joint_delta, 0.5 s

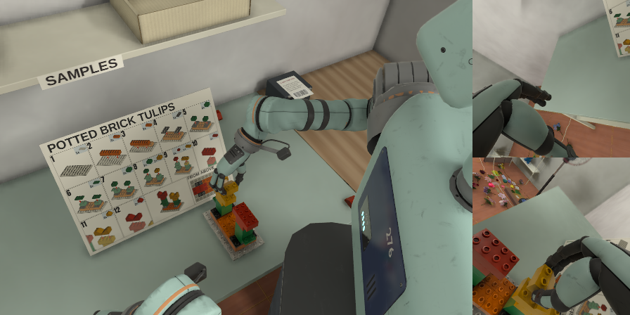R joints -15 44 -2 131 75 -80 8, 297 -274 922, -1 0 -100, 77 64 -1, 26, tips 13 19 104, 20 57 105, 6 58 105. L joints 71 57 -74 136 78 -108 130, 385 122 1054, 0 0 -100, -100 0 0, 81, tips 13 10 103, 18 -89 104, 3 -90 105. Torso joints 350. Base. Camera 226 253 1630, 7 -66 -75, -99 -16 4

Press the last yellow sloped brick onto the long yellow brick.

R493483489466492527465486t502525492i498486496m499489496
